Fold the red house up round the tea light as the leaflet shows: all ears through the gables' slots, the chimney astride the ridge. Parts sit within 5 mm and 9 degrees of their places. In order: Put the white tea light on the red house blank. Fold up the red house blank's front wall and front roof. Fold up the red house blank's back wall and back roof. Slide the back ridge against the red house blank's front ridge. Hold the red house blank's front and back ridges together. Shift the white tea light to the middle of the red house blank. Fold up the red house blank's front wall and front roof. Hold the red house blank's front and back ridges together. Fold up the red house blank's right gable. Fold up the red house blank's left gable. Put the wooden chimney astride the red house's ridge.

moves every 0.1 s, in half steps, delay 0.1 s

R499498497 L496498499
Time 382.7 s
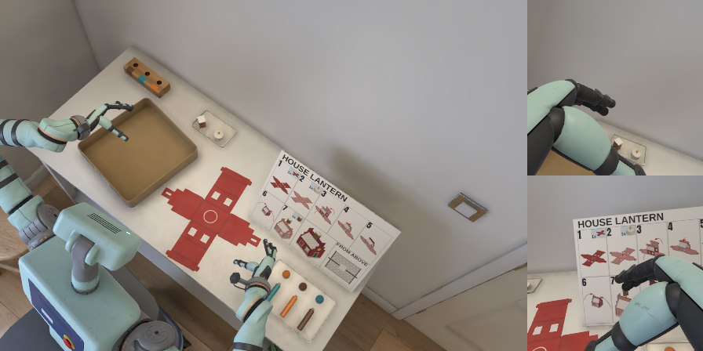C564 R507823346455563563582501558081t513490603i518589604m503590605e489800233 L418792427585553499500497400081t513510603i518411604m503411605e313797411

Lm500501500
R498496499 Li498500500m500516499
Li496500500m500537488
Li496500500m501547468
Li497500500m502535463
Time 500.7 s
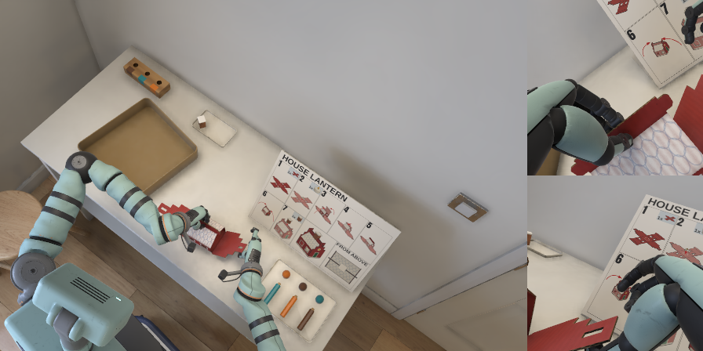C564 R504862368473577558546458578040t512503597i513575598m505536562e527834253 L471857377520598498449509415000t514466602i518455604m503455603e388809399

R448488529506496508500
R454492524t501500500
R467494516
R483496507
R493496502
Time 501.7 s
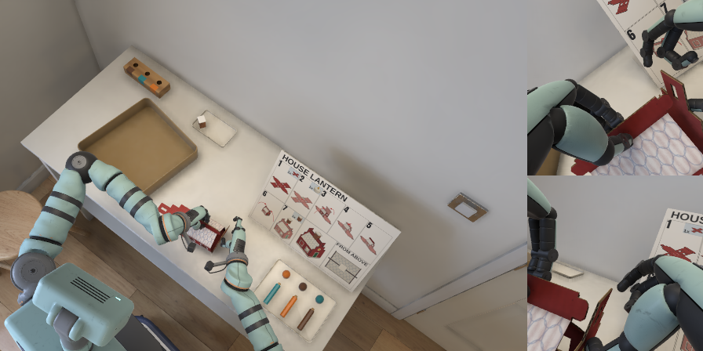C564 R491859374465572560546457578040t513503597i513575598m505536562e524840261 L471857377520598498449509415000t514466602i518455604m503455603e388809399

L498502499521500488500
Rt499500500 L497502501524500485500
L498502499519500487500
L498504499510500495500
hold
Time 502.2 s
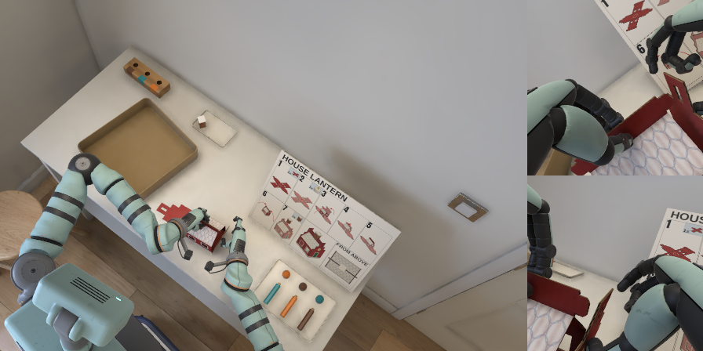C564 R491860374465572560546457578040t512503597i513575598m505536562e524839261 L471856378530594515450529418000t514466602i518455604m503455603e389811399

hold
Rt501500500
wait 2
L498502499
R493496502
R490496505
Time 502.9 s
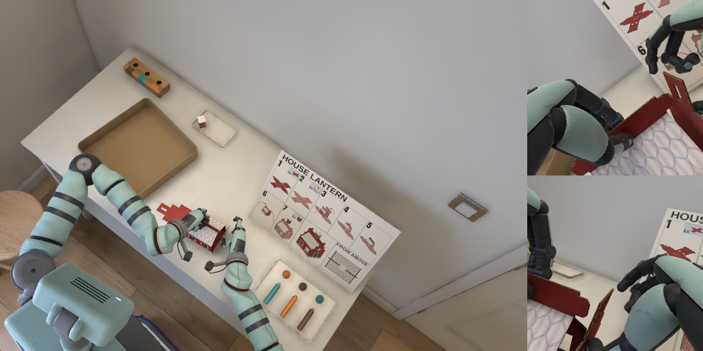C564 R491860374465572560546457578040t512503597i513575598m505536562e524839261 L471857378530594516450530418000t514466602i518455604m503455603e389811399

R487494506
R485494508
R485496508
R487496506
hold
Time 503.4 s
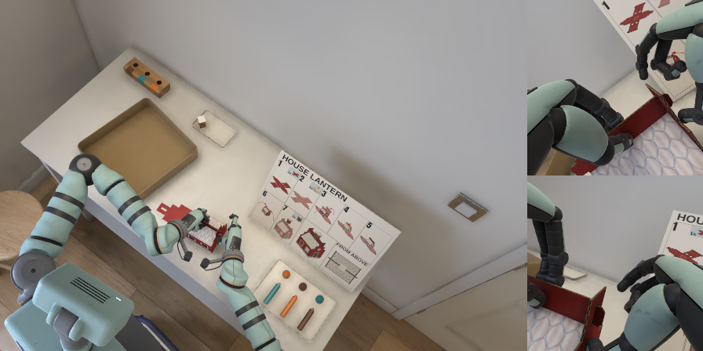C564 R487859376465572560546457578040t512503597i513575598m505536562e523840264 L471857378530594516450530418000t514466602i518455604m503455603e389811399

hold
hold
R508492496499500504500t503501501
R518484489496498507500
R532476481490496509500t501500500
R536464476485496512500t499500500
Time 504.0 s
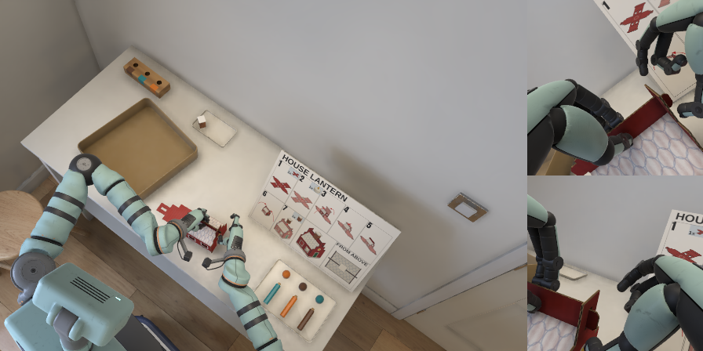C564 R489857376463572559547460579039t514504597i513575598m505536562e524837263 L471857378530594516451530418000t514466602i518455604m503455603e389811399

R521456475478498514500 Lt500485494i498519489
R504454476471500516500
R492454480467500516500e501396509
R485454482468500514500
R486464487475500511500
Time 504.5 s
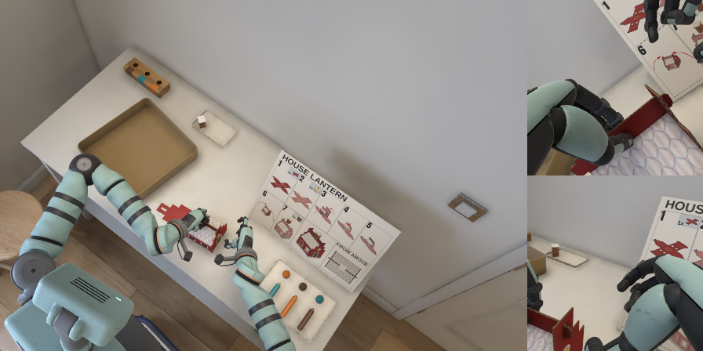C564 R493847369451577542549484586039t513504597i513575598m505536562e528813261 L471857378530594516451530418000t514466603i518455604m503455603e389811399

R489476490483500507500
R494488494490500503500
R496494499
hold
hold
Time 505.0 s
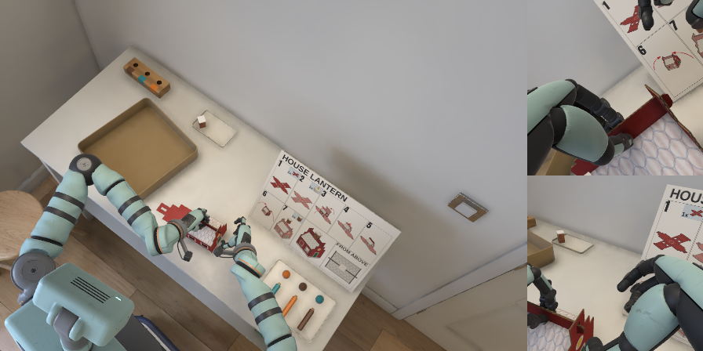C564 R491842367447579531550499586039t513504597i513575598m505536562e527804262 L471857378530594516451530418000t514466603i518456604m503455603e389811399

hold
Rt500498501i500502502m500500504
Rt500494505i502507506m500503518
Rt502490506i503510506m499520535
Rt501489504i505510504m498546537
Rt501492501i503504502m498545524
Rt499496500i502502500m500534508
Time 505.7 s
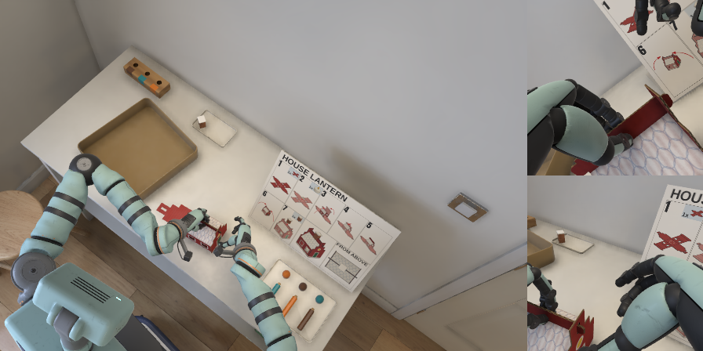C564 R491842367447579531550499586064t514494603i516586604m503554598e527804262 L471857378530594516451530418000t514466603i518456604m503455603e389811399

Rt499498500i501501500m501516500
hold
hold
Rm500501500
Rt500503501i500497501m500497500 Lt500488495i498515492m501505497
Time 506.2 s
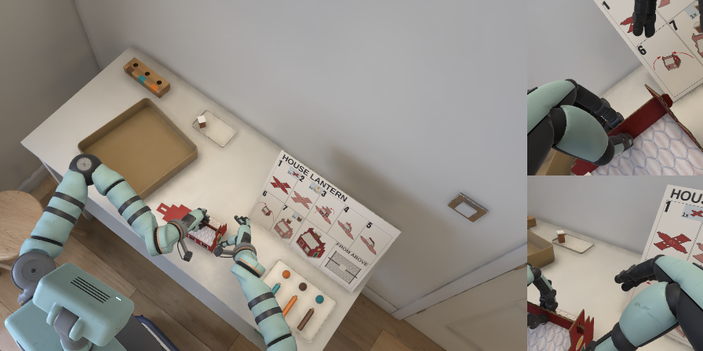C564 R491842367447579531550499586081t513489603i518589604m504589605e527804262 L471857378530594516451530418000t514466603i518456604m503455603e389811399

R493498502498500499500t500508501i500491501m500491500 Lt500496499i499505498m500502499
R487500506497500497500t500511501i500489501m500488500 Lt500501500i500499500m500499500
R479502512496500492500t500512500i500488500m500488500 Lt500501500m500499500
R473504516495500490500t500511500i500490500m500488500 L498500499t500502500i500499500m500498500
R466504518494500487500t500512500i500489500m500488500 L497492501495500503500t500502500i500498500m500498500
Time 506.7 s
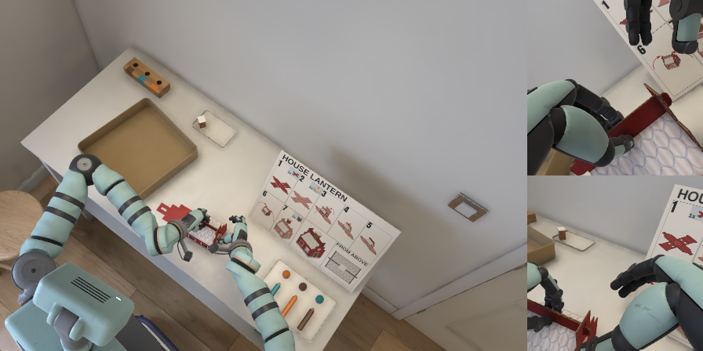C564 R488843369450582529550499587061t513502605i518575606m504576605e526803265 L471857378530594516450530418002t514468603i518453605m503454603e389811399

R466504518492500487500t500513500i500489500m500488500 L495484503489498507500t499506500i500493500m500494500
R464504518492500487500t500512500i500489500m500488500 L491470508482498511500t499514501i500486500m500487501
R466506518494500487500t500511500i500488500m500488500 L486460510474498514500i499487500m500487501
R469510517493500489500t500509500i500494500m500495500 L478460516472498514500m500491501
R471514516493500489500t500503500i500495500m500496500 L465466522475498511500t500505501m501495501
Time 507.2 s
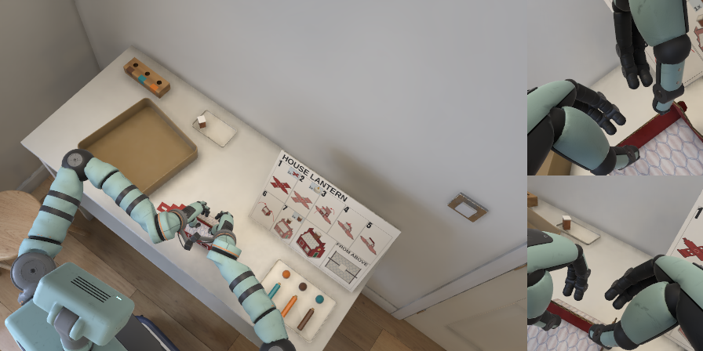C564 R480846374461589523550499587026t513519605i518558606m504557605e522801277 L469851380521598501450512414028t513481604i518440605m503440604e386806399

R472520514495500490500t500504500 L442478535482500504500
R473526510495500490500t500503499i500495499m500498499 L426490545488500498500i500499501
R475526511498502489500t500502500i500499500m500499500 L419512546492498497500
R480524510497500490500 L419536545496498499500
R485524506i500501500 L429552541499500502500
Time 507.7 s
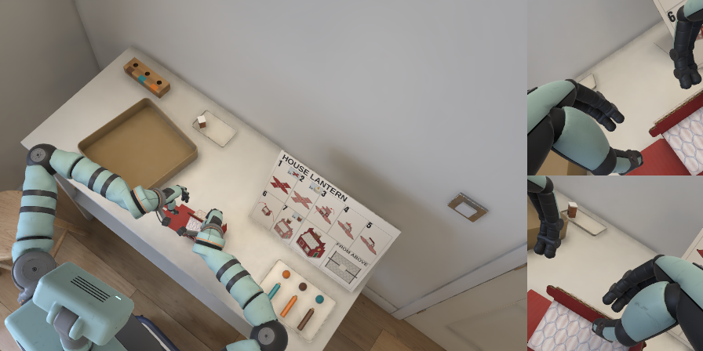C564 R473852378469593518550500586018t513524604i518554605m504555605e517801287 L451850390520597489450501413035t513484605i517437606m504437605e363804401

R492522504499500497500e490508518 L440560534
R498516499 L456548523501500504500
R499508497 L472530514
R499504496 L486514504
L496502499502500501500
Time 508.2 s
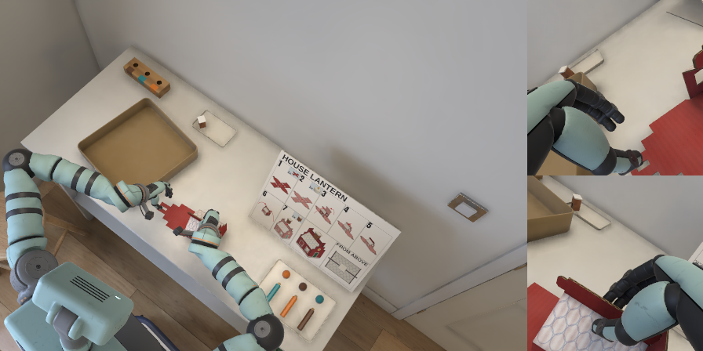C564 R471858379470594517550500587018t513524605i518554605m504555605e515802290 L438863398518598489450499413035t513484605i517437606m504437605e346808399

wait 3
L499496497
hold
R501496496
hold
hold
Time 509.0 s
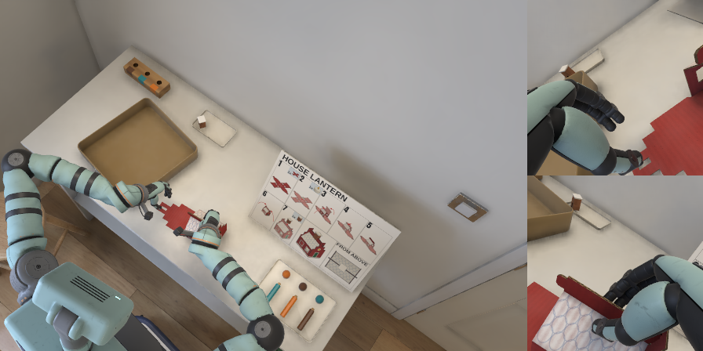C564 R472858379470594517550500587018t513524605i518554605m504555605e515803290 L438863398518598489450500413035t513484605i517437606m504437605e345808398

hold
Lt500501500i500499500m500501500
Lt499506501i499492501m500507497
Lt499515501i497483501m500519483
Lt500521499i496478498m501524467
Lt500520498i496482497m502517463
Li498490497m501506476
hold
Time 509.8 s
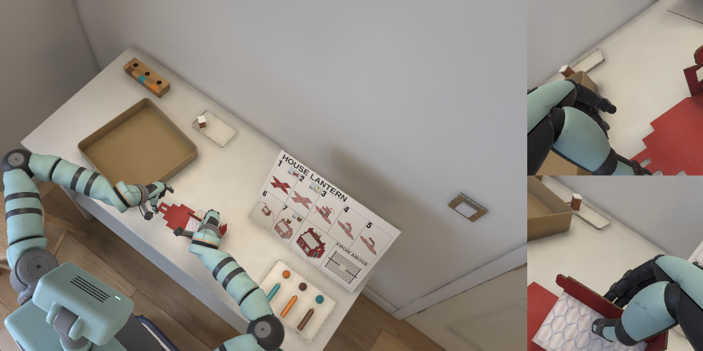C564 R472858379470594517550500587018t513524605i518554605m504555605e515803290 L438863398518598489450500413053t512504605i514415605m505462574e345808398

Lm500500497
Lm500501498
hold
R499502496
R499506496
R501510498
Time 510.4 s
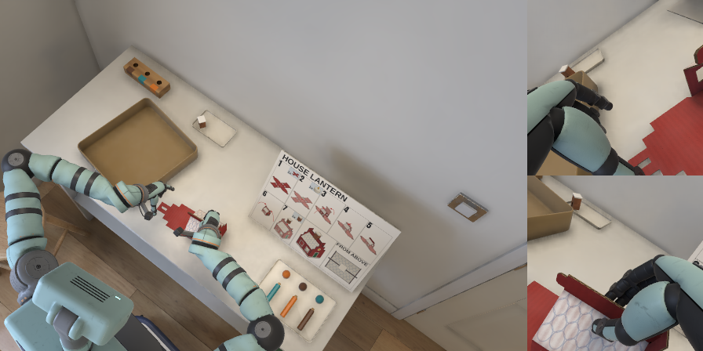C564 R472858378470594517550500587018t513524605i518554605m504555605e515803290 L438863398518598489450500413060t512510603i513411604m505464562e345808398

R501510498
hold
Rm499500500
hold
Rm499499500
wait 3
Rm500498500
Rt499501499
hold
hold
Rm500498500
hold
hold
Rm500498500
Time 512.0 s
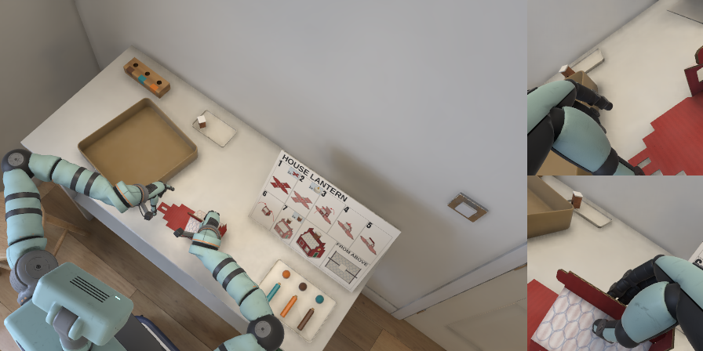C564 R472860379471594517550500587018t513524604i518554605m503555606e515804290 L438863398518598489450500413060t512510603i513411604m505464562e345808398

Rt500502500
hold
hold
Rt500502500
hold
Rm500497499
hold
hold
hold
Rt500502500m501497499
hold
hold
hold
hold
Rm499497499
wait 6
Rt499502499 L498504499501500503500t501492501i500509500
L498510499503500505500t501489497i500515492
L497518501504502506500t500486491i500516488
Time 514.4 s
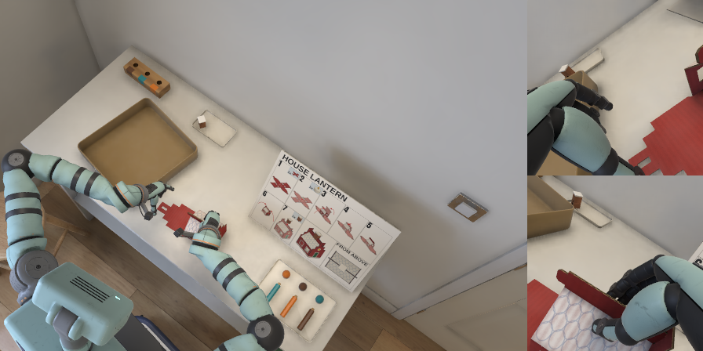C564 R472860379470594517550500587018t513524605i518554605m503555605e515804290 L437864398517598490450500413057t512508604i513414604m505464562e346809398

L494528504506502508500t500488487i500510488
L492534506507502511500t500494492i500503494
L492536504508502513500t500496494i500501498
Rt500503500 L493538502509502511500t500497500i500503499
L496540501509502510500t500500499i500501500e521520505
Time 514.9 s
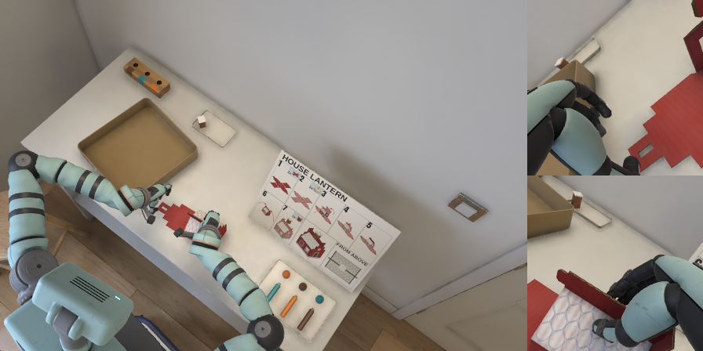C564 R472860379471594517550500587018t512524604i518554605m503555605e515804290 L436872400508600495448500414032t513492593i513431592m505464562e348813400

L498540499508500507500t500499499
L501538498507500504500i500499500
L499528497505500504500
L499516497
L501506498502500501500
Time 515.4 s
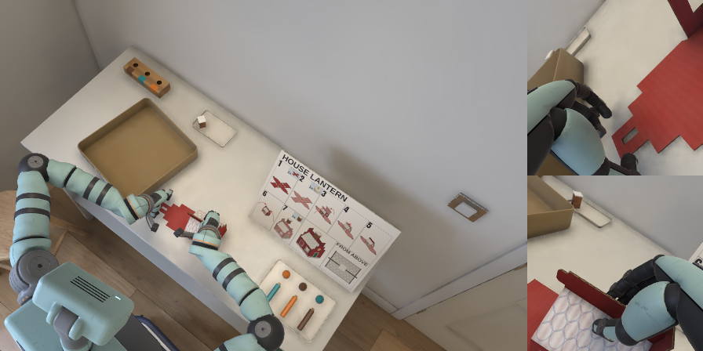C564 R472860379470594517550500587018t512524605i518554605m503555605e515804290 L435883400502600501448502415030t513490591i513432591m505464562e352818401

L501500498
Rt500502499
hold
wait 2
L501496496
L501494496
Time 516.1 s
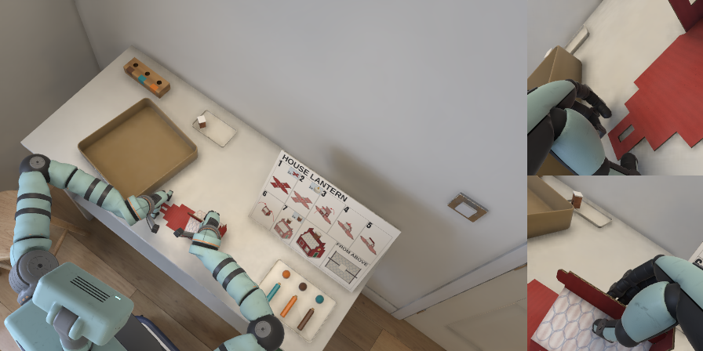C564 R472860379470594517550500587018t512524604i518554605m503555605e515804290 L435885400502600502448502415030t513490591i513431591m505464562e353819401

hold
Rt501503499
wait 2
Rt500503500m501497499 L499502497
L497508497502500501500
L497510497
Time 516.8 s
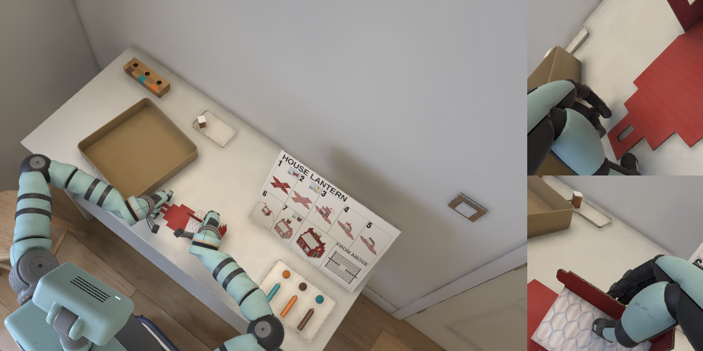C564 R472860379471594517550500587018t513524604i518554605m504555605e515804290 L435885400502600502448503415030t513490591i513431591m505464562e353820401

L499510497
Lt499500500
Rm499497499
hold
Rt499502500 Lt500501500
Lt500497500i500503500
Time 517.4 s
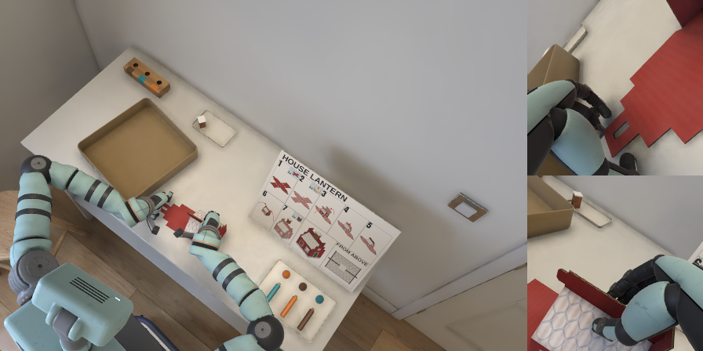C564 R472860378470594517550500587017t513524604i518554605m504555605e515804290 L434886400501600502448503415029t513489591i513431591m505464562e353821401

Lt501494500i501508500
R501502498m500497500 Lt501492500i501510500
Lt501495500i501505500
Lt501497500i501504500
Lt501498500i500499500
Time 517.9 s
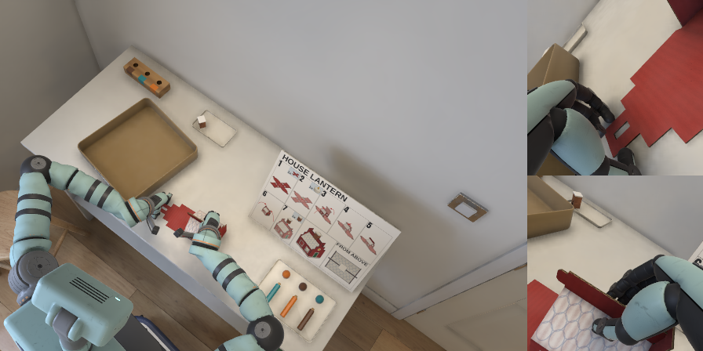C564 R472860378470594517550500587018t513524605i518554605m504554605e515804290 L434886400501600502448503415020t513485590i514440591m505464562e353821401

hold
Rt500502499 Lt500497500
Lt501496500i499500500
Lt500498500i500503500m500500499
Rm499498499 Lt500498500i500504499m500500497
hold
Lt500497500i500504499m500500497
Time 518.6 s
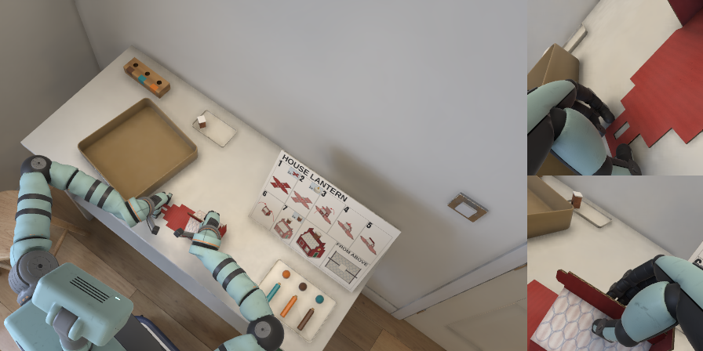C564 R472860379470594517550500587018t513523604i518554605m503554605e515804290 L434887400501600503448503415017t514481590i514441591m505464561e353821401

Rm500499500 L499494497501500503500m500500497
L501486498
L503476497501500503500m500500497
Rt500503499 L504464495503500505500i501505499
L509452492506500508500
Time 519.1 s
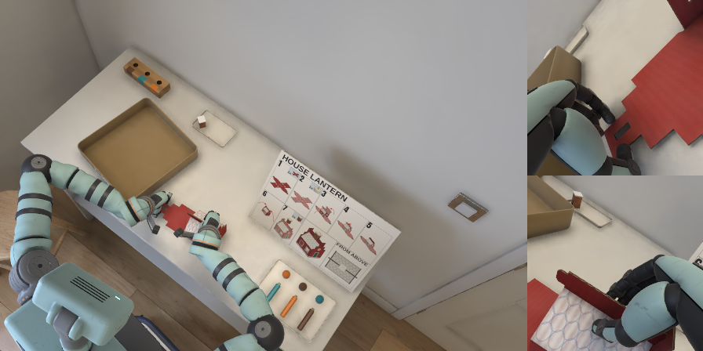C564 R472860379470594517550500587018t513523604i518554605m503554605e515804290 L435884400500600503448502415016t514481590i514441591m505464557e354820401

L514446490506500508500m500499498
Rm500499500 L515452488504500508500
Rt500504500 L513462487504500506500
Rm500500501 L509478492
L503492497
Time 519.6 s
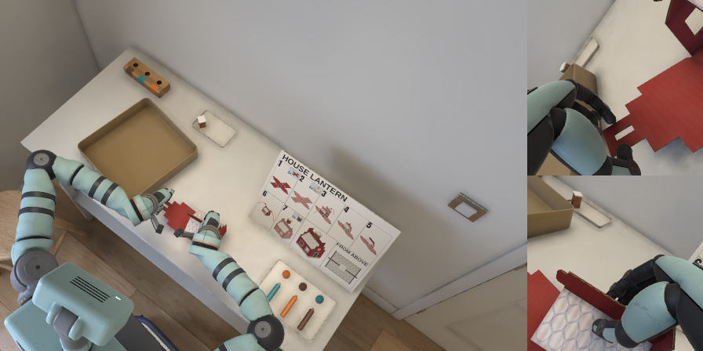C564 R472860379471594517550500587018t513523604i518554605m503554605e515804290 L437872398493599507448503415016t514481591i514441592m505463554e359814402

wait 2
Lt500498499i500502499
Rm501500500 Lt501500500i500500501
Lt500501500i500499500
Rt499503499 Lt500502500i500498500
Lt499505500i499495499m500500502
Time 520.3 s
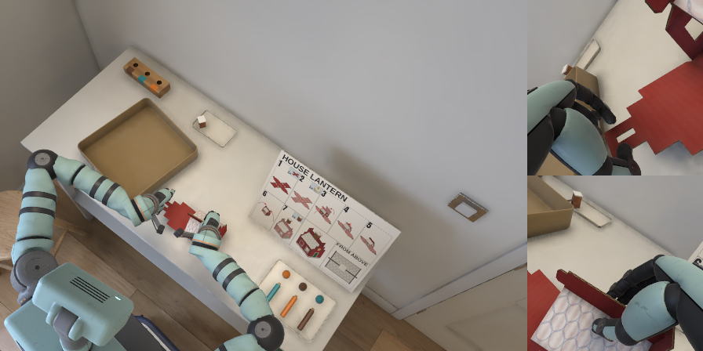C564 R472860378471594517550500587018t513524605i518554605m504555605e515804290 L438872398493599508448503415017t514481591i514441592m505463554e360814402

Lt499508500i499490499m500501505
Rm499499500 Lt499512506i499486506m500501506
Lt499511506m500500505
Lt500507505m500500504
hold
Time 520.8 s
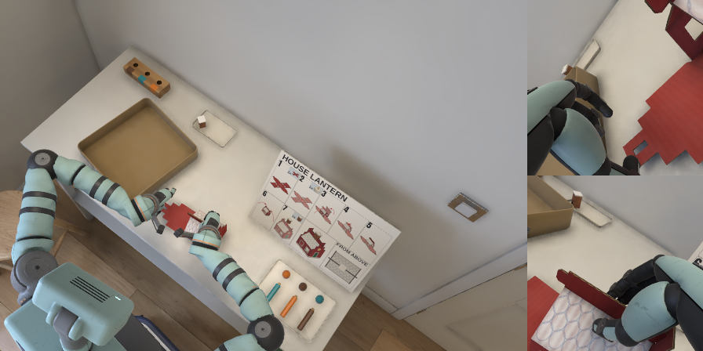C564 R472860378470594517550500587018t513524604i518554605m504555605e515804290 L438872398493599508448503415036t513493595i513426597m505464560e360814402

L499498497503500499500
L496500499504502493500
L492506499509502486500
Rt500503500m500499499 L487512500513500479500
L487516500519500475500
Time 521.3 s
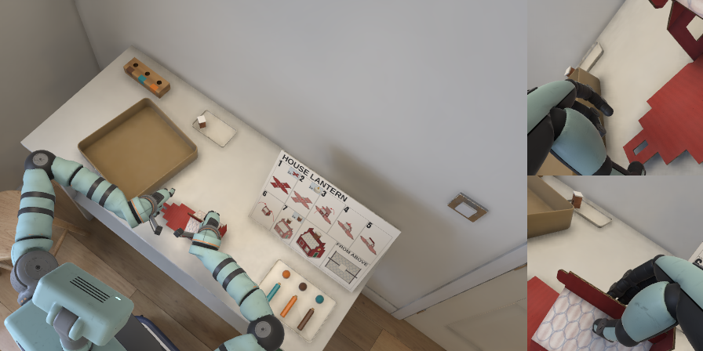C564 R472860378470594517550500587018t512524604i518554605m503555605e515804290 L437873398498599511447509415039t513496597i513425598m505464562e357815401

L487524500524502474500e479532495
L492526499526502479500
Rm500498500 L496526499525502483500
L502520507519500487500
Rt500502499 L509510518511500493500
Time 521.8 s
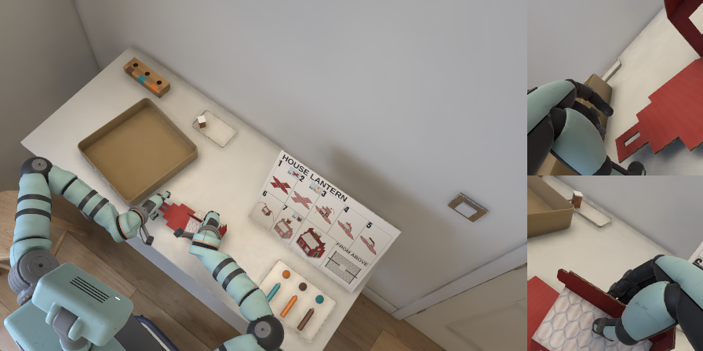C564 R472860378470594517550500587018t513524605i518554605m503555605e515804290 L435879399519593532451537421039t513496597i513425598m505464562e352824400

L515500524503500497500
L520492528499502496500
Rm500498500 L520480522496504492500
L515464511492508485500
L510456501486512478500e470462496
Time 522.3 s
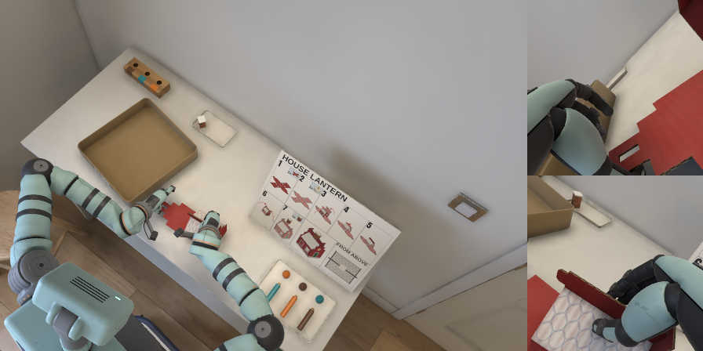C564 R472860379470594517550500587018t513524604i518554605m503555605e515804290 L439879406525591534452542423040t513496597i513425598m505464562e352824400

L508454494484514473500e462462493
Rt499502500 L511456491482516471500e463470492
L511462491482516471500
L514464490482516471500
L519464487481518470500
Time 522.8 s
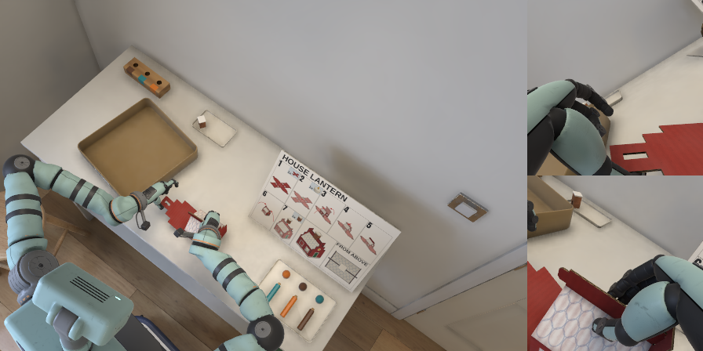C564 R472860379471594517550499587018t513524604i518554605m503555605e515804290 L443868405550585517453542423040t513497597i513425598m505464562e342816398

L527468484482516473500
Rm500497499 L536472476486512478500
R499502497500500500500 L543480468491508484500
L549486462495506490500
L548490464497502495500e550520515
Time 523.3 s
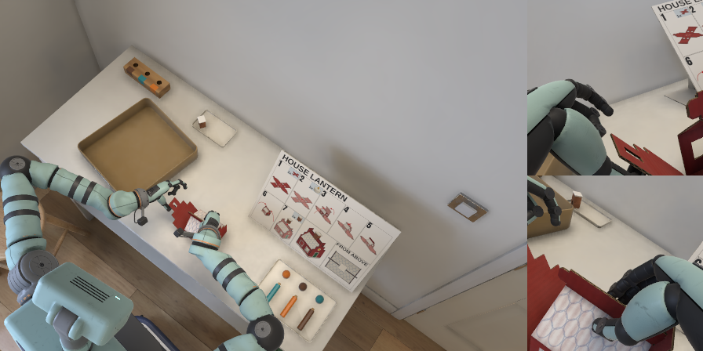C564 R472860379471594518550499587018t513524605i518554605m503555605e515804290 L452861399568573498452542423040t513497597i513425598m505464562e342817398

L541490472
L531492477t500500499
Rt498501499 L521494482
L513494487
Rt498501500 L506496494
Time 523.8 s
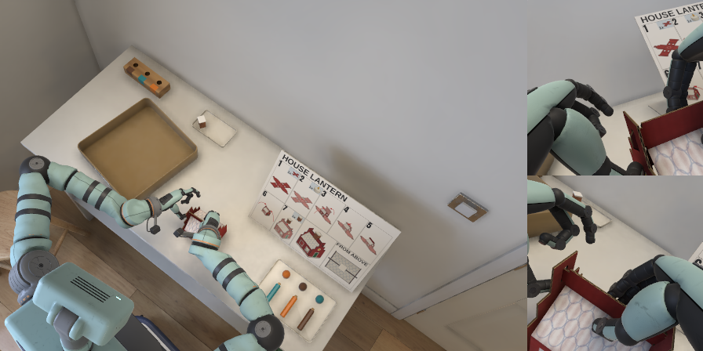C564 R472860379471594518550499587018t513524604i518554605m503555605e515804290 L462859392570572497453542423040t512496596i513425598m505464562e352822400

L504496495
R499500496 Lt501500501
hold
Lt502500501
hold
Rt499496500i500506500m500503500 L498496499498502499500t503500500
Rt499488499i500511500m500508500 L492490506496502501500
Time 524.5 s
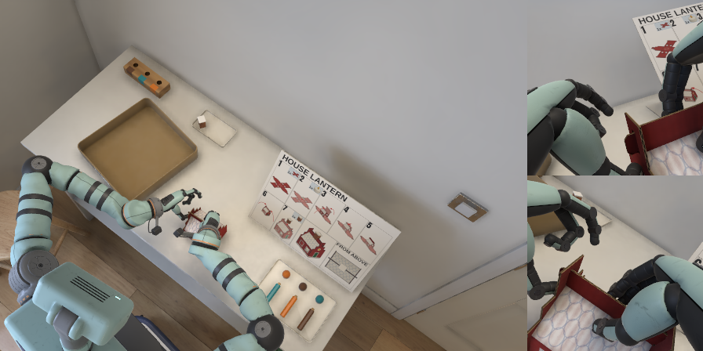C564 R472860379471594517550499587018t513524605i518554605m503555605e515804290 L463859392570572496452542423040t511496597i513425598m505464562e353822401

Rt499483499i500513500m500511500 L477482511493502502500
Rm500512500 L463470517488504504500t499500500
Rt501495500m500507500 L451458513483504507500t499500500
L446446498478504509500
R499492497 L447440482475504511500
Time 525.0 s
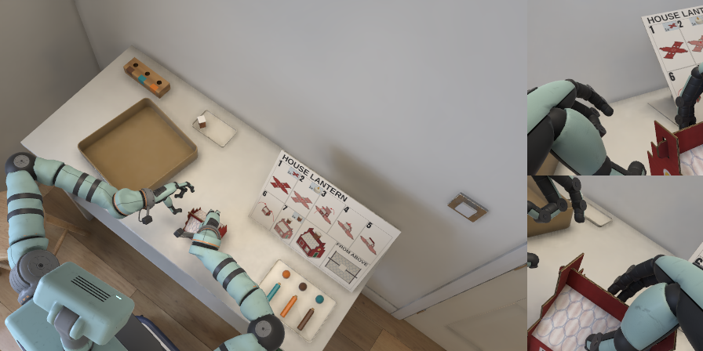C564 R472860379471594517550500587047t512508604i518568605m503568605e515805290 L455853395567573487449533421040t513496597i513425598m505464562e343812398

R501484496 L450438473473502512500
R504470495 L459446471477502511500
R506454494503502503500t500501500 L470460475484502509500
R516442484506504508500 L482476483490502505500
R530438472510506514500
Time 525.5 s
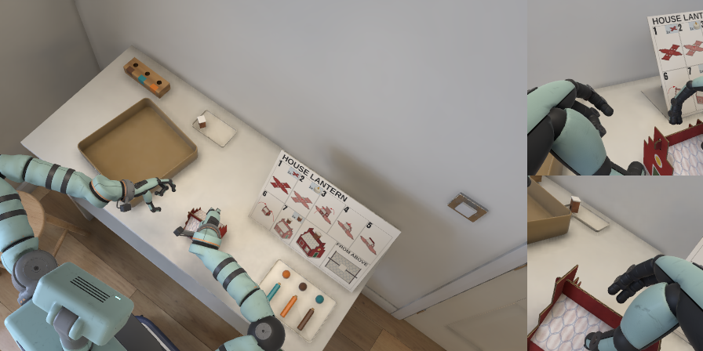C564 R472854378470594518550499586046t513510604i518568605m503569605e516801289 L443839389560574470446511417040t513496597i513425598m505464562e331797390

R544444456514506520500 L501496496499500502500
R557454437520504522500
R561466426523502520500
R559476421523500520500e528514381
R547484429520498517500
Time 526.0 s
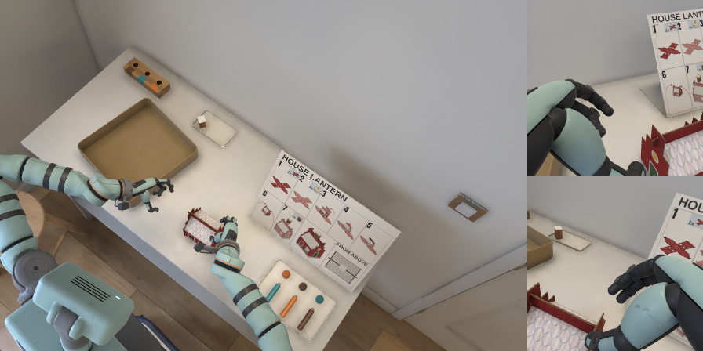C564 R485841366456583534555495584046t513510604i518568605m503569605e526801265 L442838388559574469445509417040t513496597i513425598m505464562e330796389

R532490450515498511500
R518496472508500507500
R508496490
R501498498
hold
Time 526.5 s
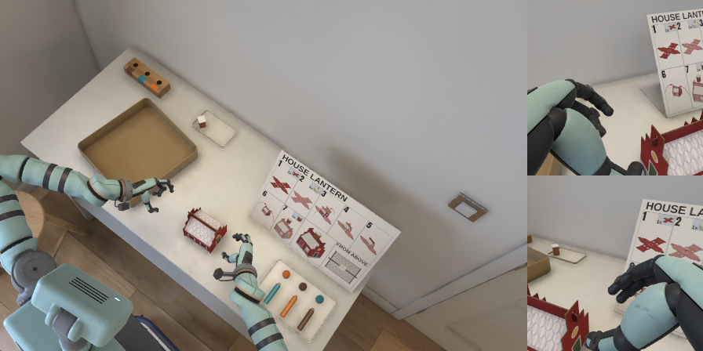C564 R493838355448574543555491583046t513510604i518568605m503569605e528803247 L442838388559574469445509417040t513496597i513425598m505464562e330796389

hold
hold
B499501499
B496508490
B490521474
B485535459
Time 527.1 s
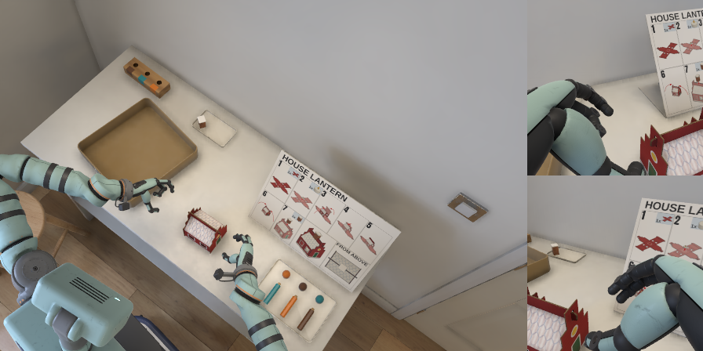C564 R493839354448574543556491582046t513510604i518568605m503569605e526803246 L443838388558575468444508417040t513496597i513425598m505464562e330796391

L484496503 B481544449
B480546446
B482543450
R507502498500500500500 B486533461
B492518478
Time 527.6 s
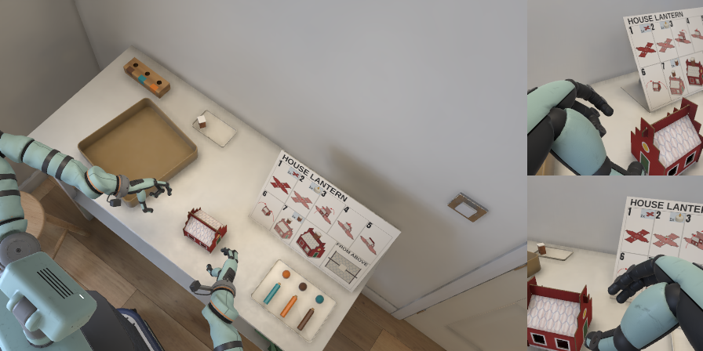C564 R482838344457574552570491571046t513510604i518568605m503569605e498803231 L439838386552574458430509429040t513496597i513425598m505464562e331796409

hold
hold
hold
hold
hold
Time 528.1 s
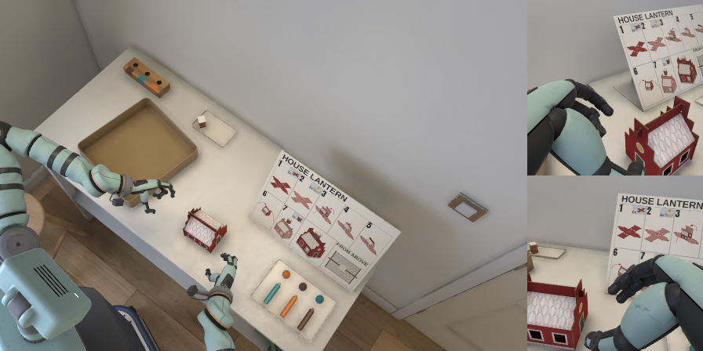C564 R483839341459574553573491568046t513510604i518568605m503569605e491803228 L442838385550575456427508432040t513496597i513425598m505464562e332796413

hold
hold
hold
hold
hold
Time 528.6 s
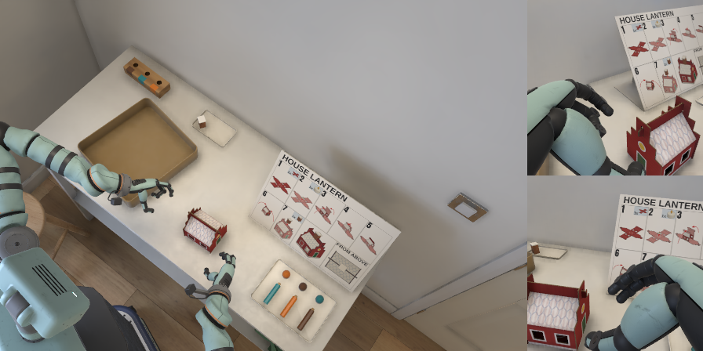C564 R482838342459574553573491568046t513510604i518568605m503569605e492803229 L441838386550574456428509432040t513496597i513425598m505464562e332796413

Li500499501m500500501
Lt500503503i501496504m500499510
Lt500508506i502491506m499490527
Lt501512506i504489505m498465539
Li504491502m499454532
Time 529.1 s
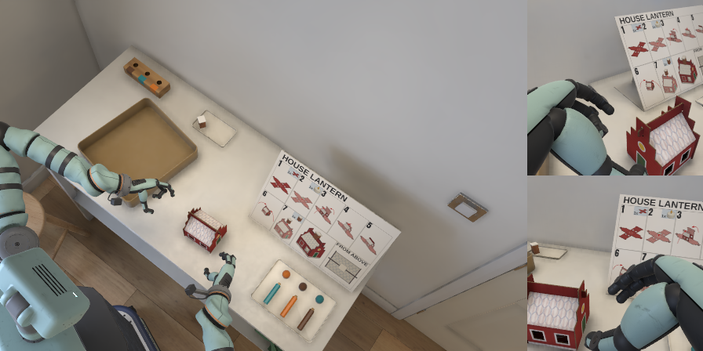C564 R482838342459574553573491568046t513510604i518568605m503569605e492803228 L440838386550574456428509432046t513500600i514419602m505463574e332796413

Lt500506501m500462515
Lm500479502
Lm500488499
hold
L506496502500498500500t499495501i500510501m500508500
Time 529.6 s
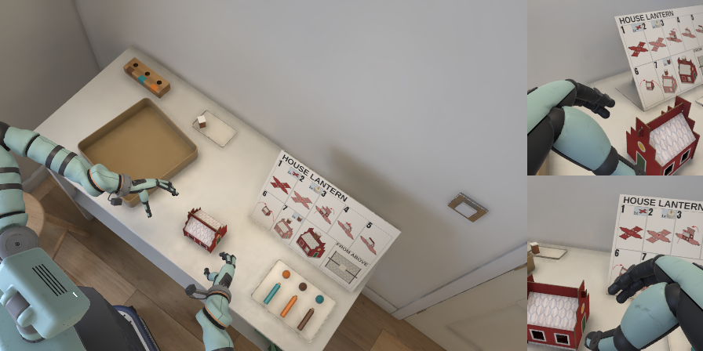C564 R482838342459574553573491568046t513510604i518568605m503569605e492803229 L441838386550574456428509432081t513510603i518410604m503414605e332796413

L520496511500494500500t500489501i500515501m500512500
L542496525499488502500t500485501i500515501m500512500
L565496539499480504500t500488500i500512500m500511500
L579496552501474504500t500490500i500506500m500505500
L583498560501470504500t500495500i500504500m500505500
